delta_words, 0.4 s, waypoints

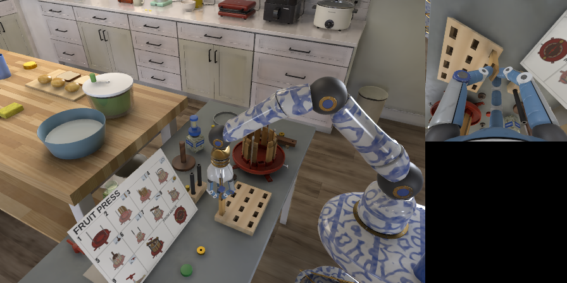R 18 800 737, 0 100 -1, -89 1 47, 3, tips 0 -14 146, 6 4 145, -5 4 146. Base. Camera 1703, -1 61 79, 100 1 0

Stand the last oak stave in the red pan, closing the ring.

R right 20 up 48 away 11 cw 3 close 3t500514493i484490489m516490488 B500500500
